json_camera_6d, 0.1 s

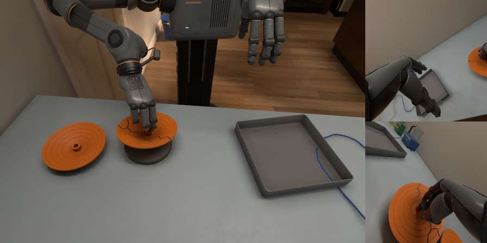R -100 5 596, -2 82 58, 40 54 -74, 21, tips 17 27 123, 25 66 125, 6 64 124, -13 41 62. L 155 -178 499, 0 68 73, -9 -73 68, 96, tips 17 13 122, 29 -106 123, 6 -107 125, -18 -107 121. Base. Camera 517, 0 -69 -73
{"right": {"position": [-0.100, 0.005, 0.596], "rotation": [0.916, -0.217, 0.337, 0.400, 0.537, -0.742], "gripper": 0.021, "thumb": [0.017, 0.027, 0.123], "index": [0.025, 0.066, 0.125], "middle": [0.006, 0.064, 0.124], "ring": [-0.013, 0.041, 0.062]}, "left": {"position": [0.155, -0.178, 0.499], "rotation": [-0.996, 0.061, -0.063, -0.088, -0.726, 0.682], "gripper": 0.096, "thumb": [0.017, 0.013, 0.122], "index": [0.029, -0.106, 0.123], "middle": [0.006, -0.107, 0.125], "ring": [-0.018, -0.107, 0.121]}, "base": [0.000, 0.000, 0.000]}

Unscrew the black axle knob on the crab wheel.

{"right": {"position": [-0.102, 0.006, 0.597], "rotation": [0.732, -0.384, 0.563, 0.681, 0.432, -0.591], "gripper": 0.007, "thumb": [0.018, 0.042, 0.119], "index": [0.024, 0.054, 0.122], "middle": [0.006, 0.057, 0.122], "ring": [-0.013, 0.041, 0.059]}, "left": {"position": [0.155, -0.178, 0.499], "rotation": [-0.996, 0.061, -0.063, -0.088, -0.726, 0.682], "gripper": 0.096, "thumb": [0.017, 0.013, 0.122], "index": [0.029, -0.106, 0.123], "middle": [0.006, -0.107, 0.125], "ring": [-0.018, -0.107, 0.121]}, "base": [0.000, 0.000, 0.000]}
